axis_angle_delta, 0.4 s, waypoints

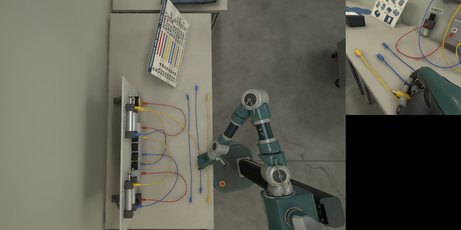R 312 -184 4, -11 39 -91, 96 27 0, 1, tips 17 35 107, 19 56 109, 6 45 63, -10 42 56, -20 38 54. Camera 467 -437 1320, -1 -7 -100, -98 18 0

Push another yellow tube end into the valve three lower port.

position: 2.8 -1.8 2.6; rotation: -0.04 0.02 -1.00 8.6; gripper: 0.0; thumb: 0.3 2.3 -1.5; index: 0.5 -2.1 -1.6; middle: 0.0 -0.1 0.1; ring: 0.0 0.0 -0.1; little: 0.1 0.0 0.0
